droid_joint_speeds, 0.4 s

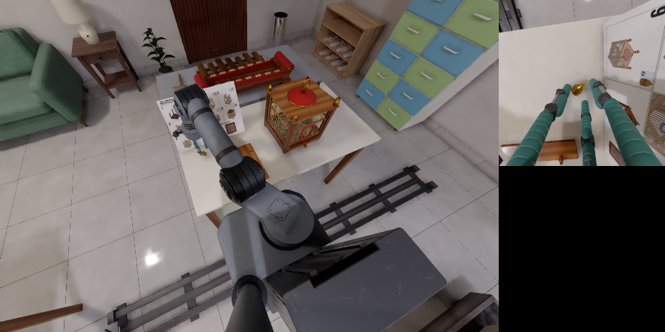R joints -29 18 70 70 -12 47 52, 647 157 47, -1 0 -100, 81 58 0, 46. Torso joints 776. Base. Camera 0 142 873, 45 -20 -87, -41 -91 0

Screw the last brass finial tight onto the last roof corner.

[0.01, -0.02, 0.17, -0.11, 0.02, -0.07, 0.04, 0.64, 0.000, 0.000, 0.000, 0.000]
